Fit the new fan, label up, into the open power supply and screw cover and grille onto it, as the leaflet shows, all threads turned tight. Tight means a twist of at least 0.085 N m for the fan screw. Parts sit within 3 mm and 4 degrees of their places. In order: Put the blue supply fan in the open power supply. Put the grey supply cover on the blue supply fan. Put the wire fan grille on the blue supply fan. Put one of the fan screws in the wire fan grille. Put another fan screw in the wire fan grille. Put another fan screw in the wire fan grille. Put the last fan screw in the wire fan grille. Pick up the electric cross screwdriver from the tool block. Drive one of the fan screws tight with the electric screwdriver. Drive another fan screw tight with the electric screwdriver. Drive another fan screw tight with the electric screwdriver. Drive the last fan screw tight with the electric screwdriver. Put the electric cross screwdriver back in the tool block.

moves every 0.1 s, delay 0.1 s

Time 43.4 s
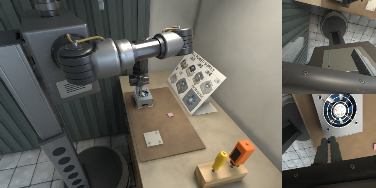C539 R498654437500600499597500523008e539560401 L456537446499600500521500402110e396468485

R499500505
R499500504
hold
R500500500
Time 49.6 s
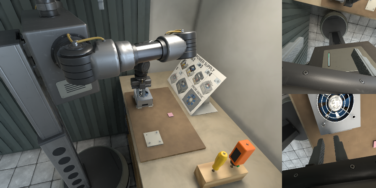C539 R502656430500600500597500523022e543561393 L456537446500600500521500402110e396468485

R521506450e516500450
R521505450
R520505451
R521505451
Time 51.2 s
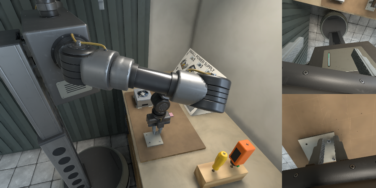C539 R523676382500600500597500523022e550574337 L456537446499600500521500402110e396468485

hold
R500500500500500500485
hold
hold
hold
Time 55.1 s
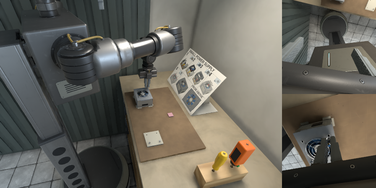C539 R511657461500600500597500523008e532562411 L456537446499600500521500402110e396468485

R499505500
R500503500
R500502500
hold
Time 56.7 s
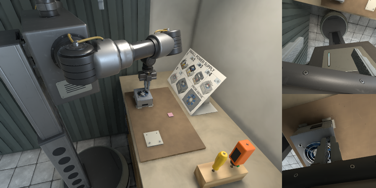C539 R511661461500600500597500523008e531564411 L456537446500600500521500402110e396468485

hold
hold
hold
hold
R500492498
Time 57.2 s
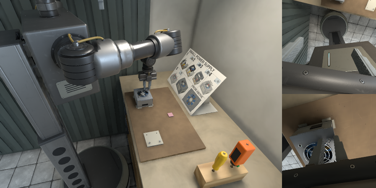C539 R511662461500600500597500523022e531565411 L456537446499600500521500402110e396468485

R500484495
R500483485
R501489473
R501496460
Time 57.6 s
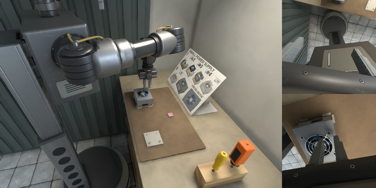C539 R511656457500600500597500523022e533561409 L456537446500600500521500402110e396468485

R501501451
R501503447
R500503446
R500504446
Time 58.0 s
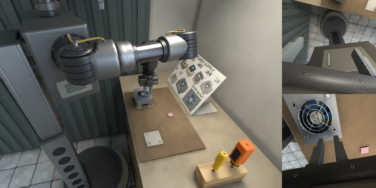C539 R512656437500600500597500523022e542561395 L456537446499600500521500402110e396468485

R500504447e515501460
R500504447e512500461
R500503447
R500504447
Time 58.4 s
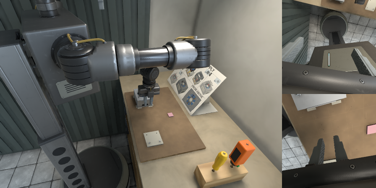C539 R512658415500600500597500523022e549561378 L456537446500600500521500402110e396468485

R501504447
R501503447
R500503448
R500504447
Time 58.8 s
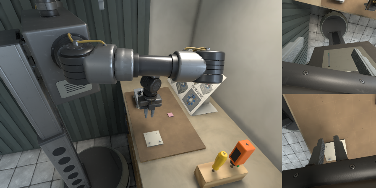C539 R512659392500600500597500523022e552564357 L456537446499600500521500402110e396467485

R500505448500500500503e494503443
R500510453e491507444
R500515460
R500522472
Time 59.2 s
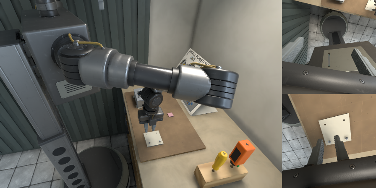C539 R513663372500600501597500523025e550566333 L456537446499600500521500402110e396468485

R501525484
R501525493
R501520499
R500514501
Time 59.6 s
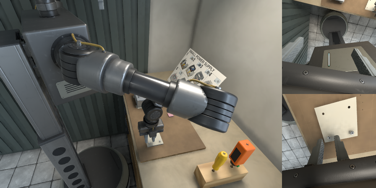C539 R513673365500600500597500523025e546574322 L456537446499600500521500402110e396468485

R500509500
R499505500
hold
hold
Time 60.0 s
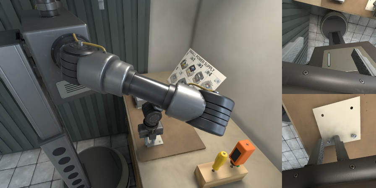C539 R513676365500600500597500523025e545577322 L456537446500600500521500402110e396468485

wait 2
R500499500500500500482
hold
R500500500
hold
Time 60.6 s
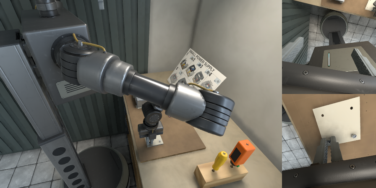C539 R513676365500600500597500523008e546577322 L456537446499600500521500402110e396468485

R500498500
R500489500
R500479502500500500497
R498472510500500500504e508480517
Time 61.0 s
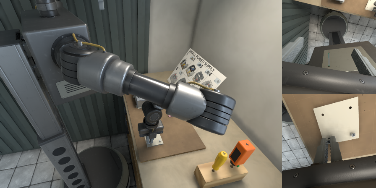C539 R513673365500600500597500523008e546576322 L456537446499600500521500402110e396468485

R495471520e513479533
R493476534499500500500e515483555
R491482547e514486571
R490485554
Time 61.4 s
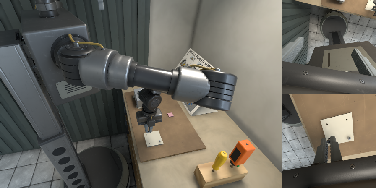C539 R511662376500600500597500523008e550568334 L456537445499600500521500402110e396468485

R489486555
R488487555
R488488554
R488490554
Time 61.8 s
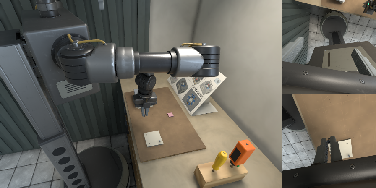C539 R506656399500600500597500523008e551563365 L456537446499600500521500402110e396468485

R489492555e486489552
R489495556e484491549
R489497556
R488500556
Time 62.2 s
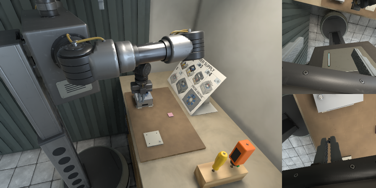C539 R501654422500600499597500522008e545558387 L456537446499600500521500402110e396468485

R489501555
R490501551
R491500547
R492500538
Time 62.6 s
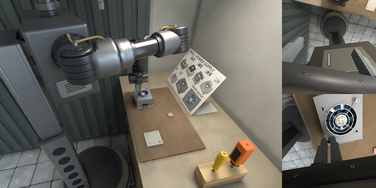C539 R496654444500600499597500523008e536559404 L456537446499600500521500402110e396468485

R494501528
R497501518
R498500510
R499500506
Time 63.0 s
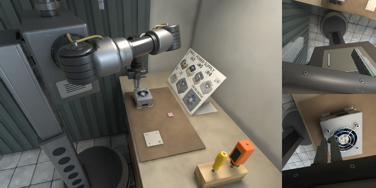C539 R494654455500600500597500523008e530560413 L456537446500600500521500402110e396468485

R499500504
hold
R500499501
hold
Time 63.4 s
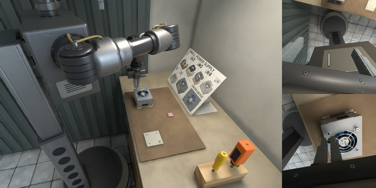C539 R494654457500600500597500523008e529560414 L456537446499600500521500402110e396468485

hold
R500506500
R499511501
R499513501
